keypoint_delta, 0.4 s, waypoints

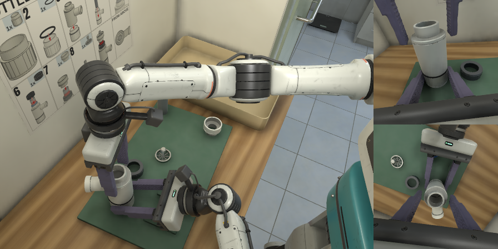R -113 577 348, 0 100 0, -16 0 -99, 72. L -110 681 347, -88 42 22, 24 0 97, 58. Base. Camera 711, 5 75 66, 100 -7 0

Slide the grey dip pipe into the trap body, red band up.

R500498500430500482570500517 L500500500498500491502500510 B500500500
